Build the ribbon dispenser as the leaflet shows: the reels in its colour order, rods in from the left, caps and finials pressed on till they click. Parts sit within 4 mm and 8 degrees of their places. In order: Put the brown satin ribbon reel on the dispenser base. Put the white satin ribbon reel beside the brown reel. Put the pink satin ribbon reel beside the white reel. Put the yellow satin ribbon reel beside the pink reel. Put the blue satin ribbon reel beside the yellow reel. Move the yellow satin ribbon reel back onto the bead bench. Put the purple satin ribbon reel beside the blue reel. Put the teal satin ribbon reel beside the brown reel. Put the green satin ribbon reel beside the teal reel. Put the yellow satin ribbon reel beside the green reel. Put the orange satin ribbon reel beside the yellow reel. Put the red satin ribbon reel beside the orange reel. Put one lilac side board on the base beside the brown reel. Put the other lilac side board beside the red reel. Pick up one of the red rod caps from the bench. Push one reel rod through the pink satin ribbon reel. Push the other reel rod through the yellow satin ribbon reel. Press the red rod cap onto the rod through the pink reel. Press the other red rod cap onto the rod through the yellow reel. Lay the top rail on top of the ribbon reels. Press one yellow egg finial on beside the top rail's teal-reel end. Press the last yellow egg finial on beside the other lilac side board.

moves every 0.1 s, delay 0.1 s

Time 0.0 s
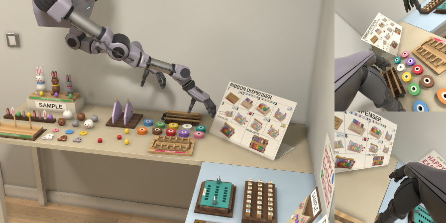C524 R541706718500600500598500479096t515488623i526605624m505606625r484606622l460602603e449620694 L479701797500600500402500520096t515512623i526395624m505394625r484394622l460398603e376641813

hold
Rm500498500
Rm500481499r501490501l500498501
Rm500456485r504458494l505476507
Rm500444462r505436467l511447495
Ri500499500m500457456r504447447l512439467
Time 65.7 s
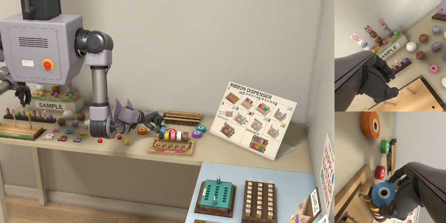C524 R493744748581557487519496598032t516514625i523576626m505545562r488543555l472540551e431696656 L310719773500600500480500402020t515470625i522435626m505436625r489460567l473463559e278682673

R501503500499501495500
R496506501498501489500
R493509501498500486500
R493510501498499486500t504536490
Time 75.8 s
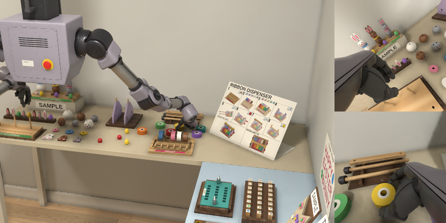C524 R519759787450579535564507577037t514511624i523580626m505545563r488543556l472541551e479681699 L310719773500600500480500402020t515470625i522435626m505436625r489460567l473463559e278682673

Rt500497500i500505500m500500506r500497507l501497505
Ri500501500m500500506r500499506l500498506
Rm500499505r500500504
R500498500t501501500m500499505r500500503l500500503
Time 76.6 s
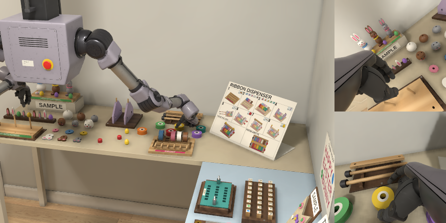C524 R522753785452579537566506575042t515507624i524585626m505543574r489540566l473538559e481681691 L310719773500600500480500402020t515470625i522435626m505436625r489460567l473463559e278682673

R531492464502510500500
R532493464502511500500
R531495466502511500500
R530497467501510500500
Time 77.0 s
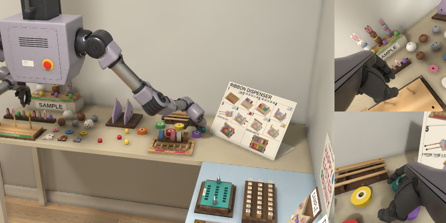C524 R533750772457579545576504565042t515508624i524585626m505543574r489540566l473538559e486678680 L310719773500600500480500402020t515470625i522435626m505436625r489460567l473463559e278682673

R523502475501507500500
R513505486501504500500
R505505494
R501502498500501500500
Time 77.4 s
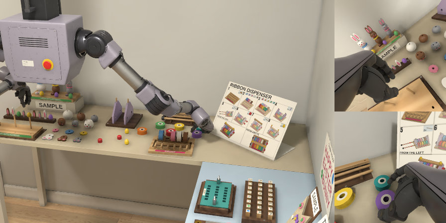C524 R542751764461578550581503558042t515508624i524585626m505543574r489540566l473538559e490675674 L310719773500600500480500402020t515470625i522435626m505436625r489460567l473463559e278682673

hold
hold
R500509500
R501516500
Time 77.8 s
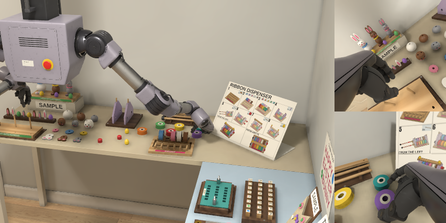C524 R542751763462578550582503558042t515508624i524585626m505543574r489540566l473538559e490675674 L310719773500600500480500402020t515470625i522435626m505436625r489460567l473463559e278682673

R500519501
R500516501
R500510500499500500500
hold
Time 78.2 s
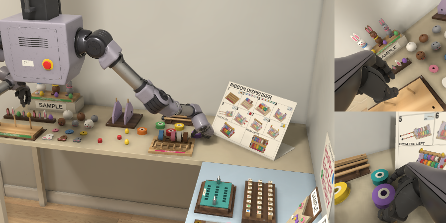C524 R542758763461578550582503558042t515508624i524585626m505543574r489540566l473538559e488676680 L310719773500600500480500402020t515470625i522435626m505436625r489460567l473463559e278682673

hold
hold
Ri500498500
Rt500503500i500495500
Rt500507500i499492500
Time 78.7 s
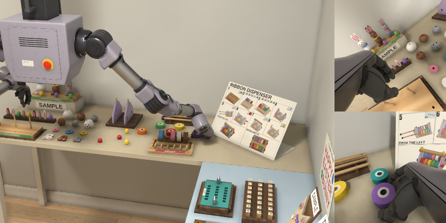C524 R542759763461578549581504558041t515508624i524584626m505543574r489540566l473538559e488677681 L310719773500600500480500402020t515470625i522435626m505436625r489460567l473463559e278682673

Rt500510500i499490500
Rt500510500i499490500
Rt500503500i499495499
Rt501516498i498482496m500500497r500501498l500500498
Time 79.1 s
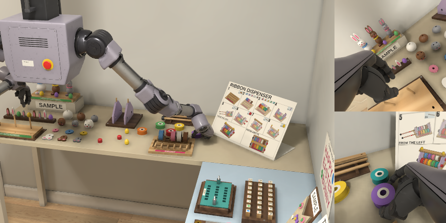C524 R542759763461578549582504558033t515513625i523578626m505543574r489540566l473538559e488676681 L310719773500600500480500402020t515470625i522435626m505436625r489460567l473463559e278682673

Rt503529494i498471491r500500497
R500498500t503534492i497468490m500500497l500500497
R499488499499500499500t504536491i497466489m500500497r500500497
R496479498498498497500m500500497r500500497l500500498
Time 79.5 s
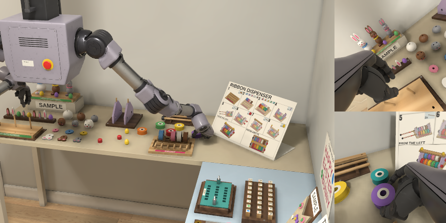C524 R542758763461578549582504558031t513514624i523576625m505543571r489540563l473538557e488676681 L310719773500600500480500402020t515470625i522435626m505436625r489460567l473463559e278682673

R490476497496495492500m500500497l500500498
R485480496494493488500m500500497r500500497l500500498
R480483496492492486500
R479484495492492485500t508535490m500500497r500501497l500501498
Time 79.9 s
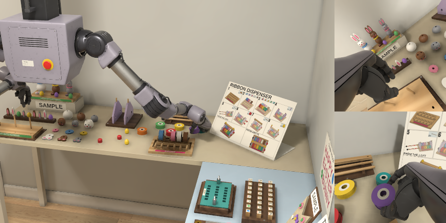C524 R538749761469586540577498564030t512514624i523575625m505544567r489540559l473538554e488676669 L310719773500600500480500402020t515470625i522435626m505436625r489460567l473463559e278682673

R480484495492492485500
R481484494492492486500m500500497r500501498l500501498
R480484494492491486500
R480486494492491486500
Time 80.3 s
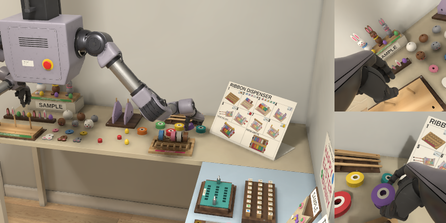C524 R530743759484595527568491573030t514515624i523576625m505544564r488541557l473539552e486675659 L310719773500600500480500402020t515470625i522435626m505436625r489460567l473463559e278682673

R480487494491491485500t506535491i497466488m500501499r500502499l500501499
R480488494491492485500
R481488494492492486500
R480489494492491486500
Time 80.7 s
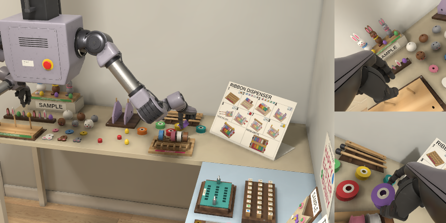C524 R522737755503599513556487581031t514514624i523576625m505544563r488543556l472540551e484675653 L310719773500600500480500402020t515470625i522435626m505436625r489460567l473463559e278682673

R481490494492491486500
R480491494491492485500
R480492494491492485500
R480493494491492486500
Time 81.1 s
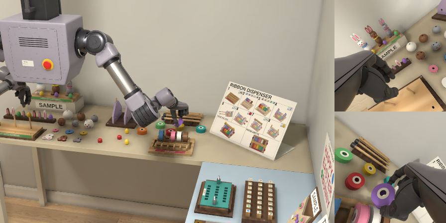C524 R514733752526597502542487590031t514514624i523576625m505545563r488543556l472540551e476680650 L310719773500600500480500402020t515470625i522435626m505436625r489460567l473463559e278682673

R480494494491492486500
R481496494491492486500
R480498493491491485500
R481502493492492485500
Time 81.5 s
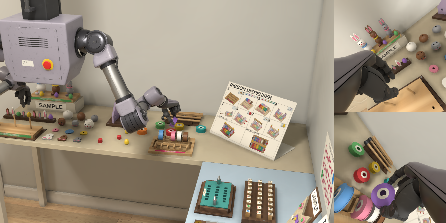C524 R507730749546589494528492596031t514514624i523576625m505545563r488543556l472540551e463687649 L310719773500600500480500402020t515470625i522435626m505436625r489460567l473463559e278682673

R482512494493493487500t507535490l500501500
R485523495493494489500
R491527497495496493500
R497525498
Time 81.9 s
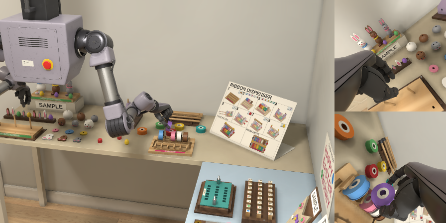C524 R502736747559580491519497598031t515514624i523576625m505545563r488543556l472540551e450691649 L310719773500600500480500402020t515470625i522435626m505436625r489460567l473463559e278682673

R500515499
hold
hold
hold
R501504500500501501500
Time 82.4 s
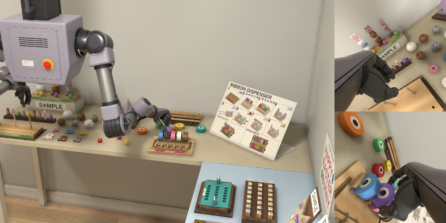C524 R501741747560580491519497598031t515514624i523576625m505545563r488543556l472541551e447692650 L310719773500600500480500402020t515470625i522435626m505436625r489460567l473463559e278682673

R501508501500502501500
R502507501
R502504500500501499500
R500504499500501494500
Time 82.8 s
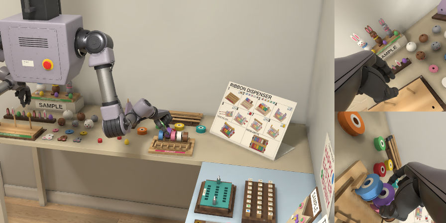C524 R502744747559580490520497598031t515514624i523576625m505545563r488543556l472541551e446693652 L310719773500600500480500402020t515470625i522435626m505436625r489460567l473463559e278682673

R496506500499501489500
R492508501498500486500
R492509501498500486500
R494509501498500490500
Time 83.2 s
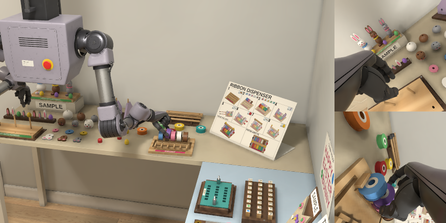C524 R501746747569571488521496598031t515514624i523576625m505545563r488543556l472541551e441694653 L310719773500600500480500402020t515470625i522435626m505436625r489460567l473463559e278682673

R497507501499500494500
R499504501500499497500
hold
hold
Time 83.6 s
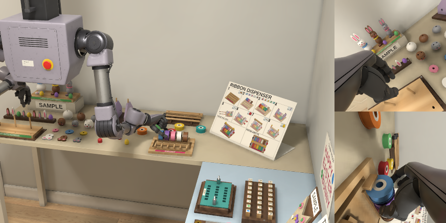C524 R499748747576563487520495598031t515514624i523576625m505545563r488543556l472541551e438695655 L310719773500600500480500402020t515470625i522435626m505436625r489460567l473463559e278682673

hold
R500500500t504527495i498474493
Rt501509499i499491499
Rt500499500i500501500
hold
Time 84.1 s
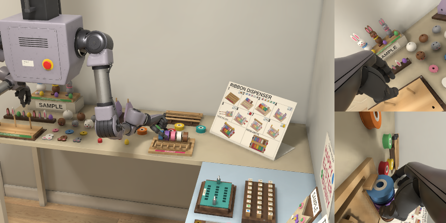C524 R499748747576563488520495598032t515513624i523577626m505545563r488543556l472541551e438695655 L310719773500600500480500402020t515470625i522435626m505436625r489460567l473463559e278682673

Ri500501500
Rt501500500
Rt500498500i500502500
Rt500494500i500506500m500499503r500499503l500499502
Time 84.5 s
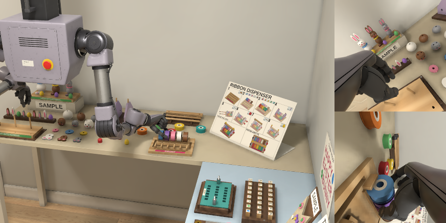C524 R499748747576563488520495598036t515511624i523579626m505545563r488543556l472541551e438695655 L310719773500600500480500402020t515470625i522435626m505436625r489460567l473463559e278682673

Rt500493500i501509500m500499507r500497506l501498505
Rt500496500i501506500m500499509r500497506l501498506
Rt500499500i500501500r500498506l500498505
Rt500502500m500500505r500500505l500499504
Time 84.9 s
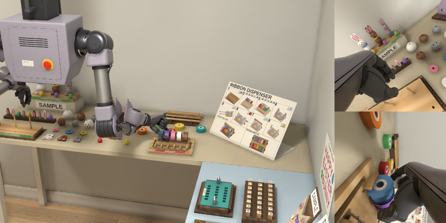C524 R499748747576563488520495598044t515506624i524586626m505543571r489540562l473538557e438695655 L310719773500600500480500402020t515470625i522435626m505436625r489460567l473463559e278682673

R500498500r500500504
R502487501501501501500
R505477503502502503500
R513475508504504507500
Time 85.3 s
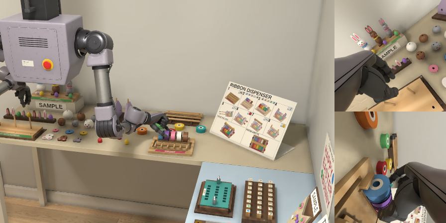C524 R500745747576564488521494598042t515507624i524585626m505543574r489540566l473538559e438695654 L310719773500600500480500402020t515470625i522435626m505436625r489460567l473463559e278682673

R520478512507507511500
R524484515508509514500
R523490515508509515500
R523494515508508515500
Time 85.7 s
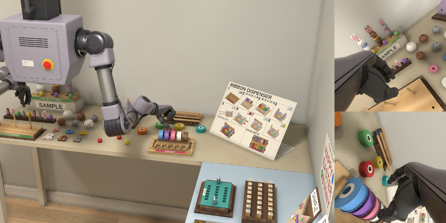C524 R507738752562577488532490594042t515508624i524585626m505543574r489540566l473538559e446695657 L310719773500600500480500402020t515470625i522435626m505436625r489460567l473463559e278682673

R524496515509508514500
R525500515509509514500
R524504514508509514500
R524506514508508514500
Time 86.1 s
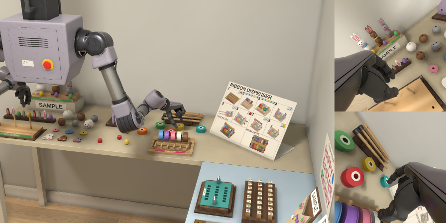C524 R517738758544590492545486588042t515508624i524585626m505543574r489540566l473538559e459692663 L310719773500600500480500402020t515470625i522435626m505436625r489460567l473463559e278682673

R524507514509508514500
R524507514509509514500
R524507514509509514500
R524507514509508515500
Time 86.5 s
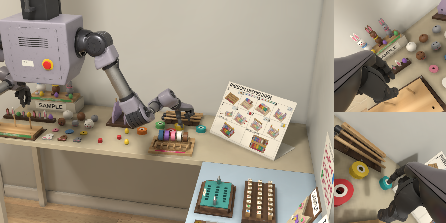C524 R526741765523597499559487580042t515508624i524585626m505543574r489540566l473538559e469689669 L310719773500600500480500402020t515470625i522435626m505436625r489460567l473463559e278682673

R524507513509508514500
R524507513508508514500
R524508514509509514500
R525507514509509514500
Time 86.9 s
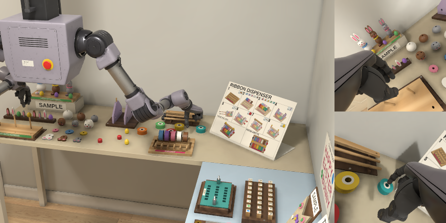C524 R535744771503600510570491571042t515508624i524585626m505543574r489540566l473538559e476686677 L310719773500600500480500402020t515470625i522435626m505436625r489460567l473463559e278682673

R524508513508508514500
R524508513508508514500
R523508512508508513500
R517509509507506510500
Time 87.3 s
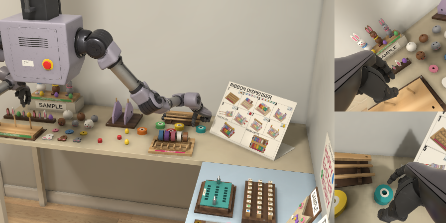C524 R544748777484596522579499561042t515508624i524585626m505543574r489540566l473538559e481682689 L310719773500600500480500402020t515470625i522435626m505436625r489460567l473463559e278682673

R510510506504504506500
R504507502
R501503501500501501500
hold
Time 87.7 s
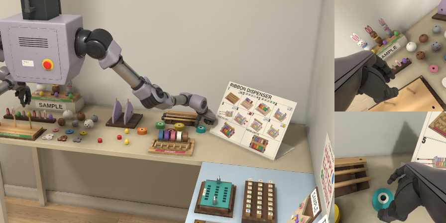C524 R548751779478593528582502557042t515508624i524585626m505543574r489540566l473538559e483678698 L310719773500600500480500402020t515470625i522435626m505436625r489460567l473463559e278682673

hold
R500509500
R500517499
R500519500
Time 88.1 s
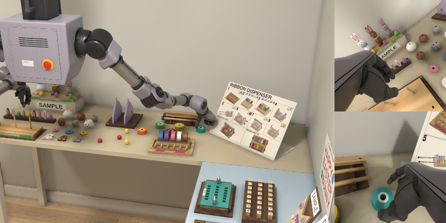C524 R548753779477593528582503557042t515508624i524585626m505543574r489540566l473538559e483678699 L310719773500600500480500402020t515470625i522435626m505436625r489460567l473463559e278682673

R501515500
R500509500
hold
hold
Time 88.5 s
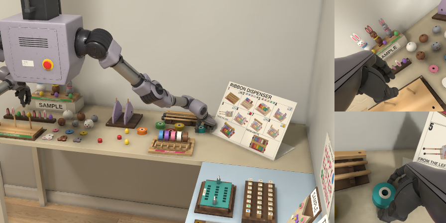C524 R548758779477593528582503557042t515508624i524585626m505543574r489540566l473538559e482676706 L310719773500600500480500402020t515470625i522435626m505436625r489460567l473463559e278682673

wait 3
Rt500502500i500497500
Rt500505500i500494500
Rt500508500i499491500
Rt500510500i499489500
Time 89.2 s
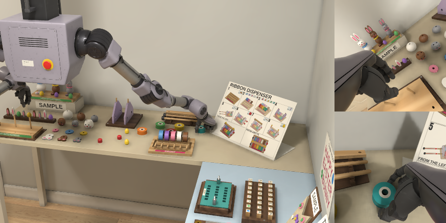C524 R548758779478593528582503557037t515510624i524581626m505543574r489540566l473538559e482676706 L310719773500600500480500402020t515470625i522435626m505436625r489460567l473463559e278682673

Rt500509500i500499500
Rt500509499i499489498m500500499r500500499l500500499
Rt502522496i498476494m500500497r500500497l500500497
Rt503531492i497464488
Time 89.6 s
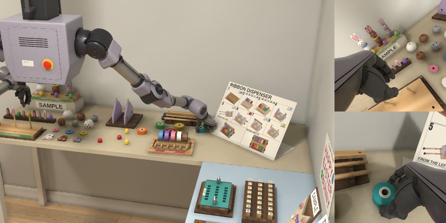C524 R548758779478593528582503557032t514514625i523579626m505543573r489540565l473538559e482676706 L310719773500600500480500402020t515470625i522435626m505436625r489460567l473463559e278682673

R500494499500500499500i497467489m500500497r500500497
R499483497500500498500t505534491i497465488m500500497r500500497l500500498
R496477490498498494500m500500497l500500498
R490478482495496489500t507534491m500500497r500500497l500500498
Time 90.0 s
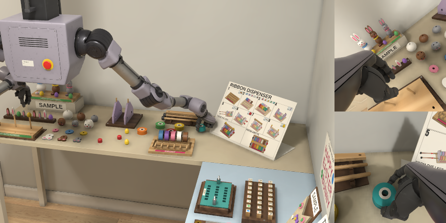C524 R548752778481594527582500558030t512515624i523576625m505543569r489540561l473538555e482679696 L310719773500600500480500402020t515470625i522435626m505436625r489460567l473463559e278682673

R486482476494495485500m500500497r500501497l500501498
R484484474493494484500
R485485474493494484500t508534491m500500497r500501497l500501498
R486484475494494483500
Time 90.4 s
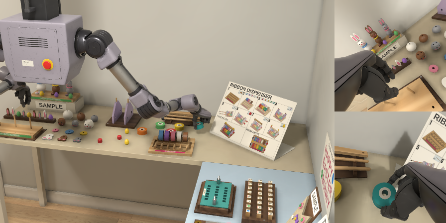C524 R543746768498598518577490563030t512515624i523576625m505543566r488541558l473538553e480683681 L310719773500600500480500402020t515470625i522435626m505436625r489460567l473463559e278682674

R486484475494494483500
R485485474493494484500m500501498r500501499l500501499
R486486474493494484500
R486486474493494484500
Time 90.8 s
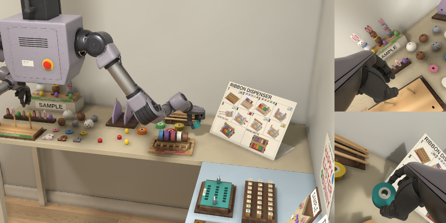C524 R537739756524597508566477572031t514515624i523576625m505544563r488542556l472539552e479681660 L310719773500600500480500402020t515470625i522435626m505436625r489460567l473463559e278682674

R486486474493494484500
R486486474493494484500
R486488474493494484500
R486491474493494484500
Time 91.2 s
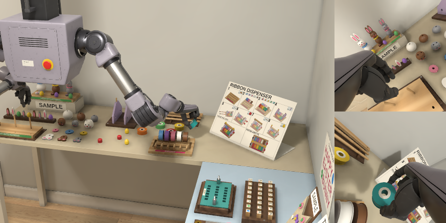C524 R533733747543590503555471578031t514515624i523576625m505544563r488542556l472540552e478678651 L310719773500600500480500402020t515470625i522435626m505436625r489460567l473463559e278682674

R486496474493494483500
R487503473493494483500
R486510473493494484500
R486514473493494484500
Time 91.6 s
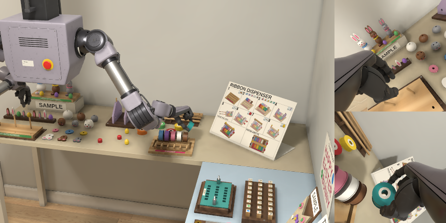C524 R528732735563578499541468586031t514515624i523576625m505544563r488542556l472540552e475675640 L310719773500600500480500402020t515470625i522435626m505436625r489460567l473463559e278682673

R487516474493494484500
R487516474493494484500
R489517479494495487500t507535490m500501500r500501500l500501499
R493518486496497491500
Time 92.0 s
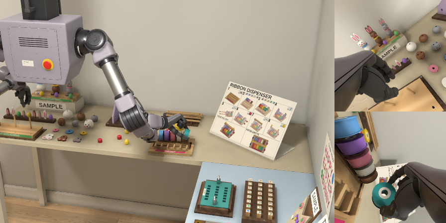C524 R523737725579561498526469591031t514515624i523576625m505544563r488542556l472540552e467676634 L310719773500600500480500402020t515470625i522435626m505436625r489460567l473463559e278682673

R497514494
R499507498
hold
hold
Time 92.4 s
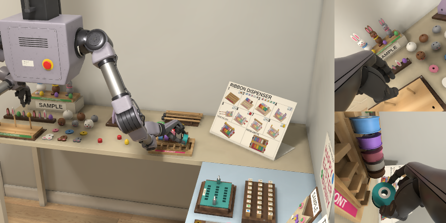C524 R521742722583556498523470593031t515515624i523576625m505545563r488543556l472541551e464678633 L310719773500600500480500402020t515470625i522435626m505436625r489460567l473463559e278682673

hold
R500505500499502500500
R501508500499503501500
R501507500
R503504499499501499500
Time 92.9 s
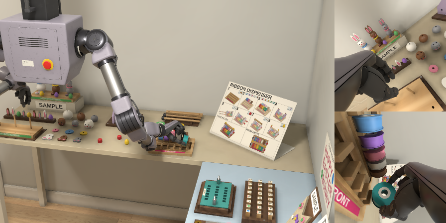C524 R522744722582557496525471592031t515515624i523576625m505545563r488543556l472541551e462679634 L310719773500600500480500402020t515470625i522435626m505436625r489460567l473463559e278682673

R500504499499501494500
R496506501499500489500
R493509501498500486500
R494510501498500486500
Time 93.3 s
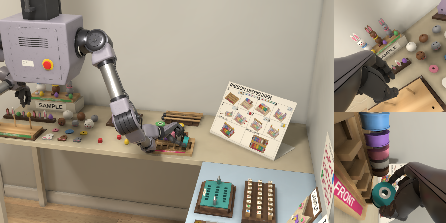C524 R521745722586550495523470592031t515515624i523576625m505545563r488543556l472541551e460682637 L310719773500600500480500402020t515470625i522435626m505436625r489460567l473463559e278682673

R495509501498500490500
R497508501499500494500
hold
R500502500500500499500
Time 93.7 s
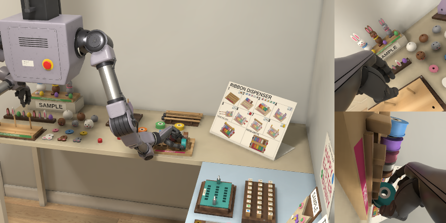C524 R520749722593536493519469593031t515515624i523576625m505545563r488543556l472541551e455686642 L310719773500600500480500402020t515470625i522435626m505436625r489460567l473463559e278682673

hold
hold
Rt505527494i497473493
Rt502509499i499491499
Rt500499500i500501500
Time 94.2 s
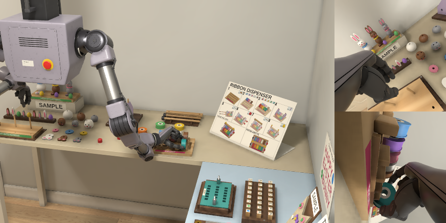C524 R520749722593535494518469593032t515515624i523577625m505545563r488543556l472541551e455687642 L310719773500600500480500402020t515470625i522435626m505436625r489460567l473463559e278682673

hold
hold
Rt501500500i500500499
Rt500498500i500502500
Rt501493499i501506500m500499503r500499503l500499502
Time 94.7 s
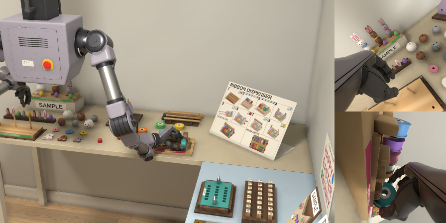C524 R520749722593535494518469593035t515512624i523579625m505545563r488543556l472541551e455687642 L310719773500600500480500402020t515470625i522435626m505436625r489460567l473463559e278682673

Rt501492500i501509501m500498507r500498506l501498505
Rt500496500i500505500m500498507r500497507l501497505
R500499500i500501500m500499507r500498506l500498506
Rt500502500i500498500m500500505r500499504
